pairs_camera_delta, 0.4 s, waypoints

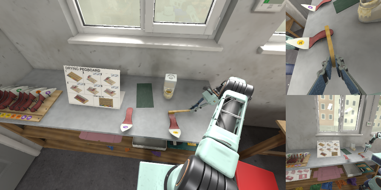R 363 108 862, -67 62 41, -5 -59 81, 13. Base. Head 6 49. Camera 761, 0 -66 -75

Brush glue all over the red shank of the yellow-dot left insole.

position x=+1 y=-12 z=+11 rotation rx=+1.2 ry=+0.1 rz=-0.1 grip=-4 | base forward=+0 left=+0 turn_left=+0.0 | head pan=-0.2 tilt=-0.1
